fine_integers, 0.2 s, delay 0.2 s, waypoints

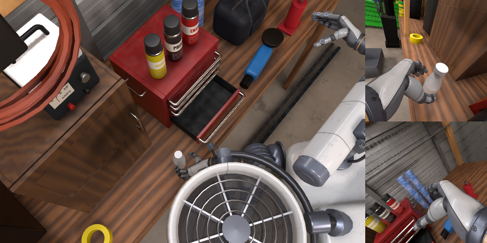R 508 -99 534, 19 93 -31, 98 -17 8, 96, tips 15 -12 123, 21 106 124, 4 106 125, -13 107 122, -28 104 102. L 191 398 110, 55 51 -67, 68 -73 1, 68, tips 15 -5 124, 21 -86 125, 4 -88 125, -12 -89 122, -27 -83 111. Camera -136 392 1432, 36 0 -93, -9 -100 -3
50795,-9890,53426,-15613,-14013,-12145,9600,1494,-1201,12307,2112,10563,12425,394,10632,12533,-1255,10666,12163,-2814,10435,10224,19089,39786,11021,-24409,-9684,-10971,6750,1529,-478,12443,2094,-8615,12506,419,-8842,12524,-1235,-8935,12154,-2659,-8312,11079

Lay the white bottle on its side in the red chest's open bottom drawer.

50798,-9865,53436,-15611,-14014,-12146,9600,1492,-1200,12307,2112,10562,12425,393,10631,12533,-1256,10666,12164,-2815,10434,10224,20830,41547,8455,-24458,-9669,-10914,5289,1528,-1183,12444,2091,-7716,12507,422,-8017,12525,-1233,-8105,12153,-2776,-9074,10889
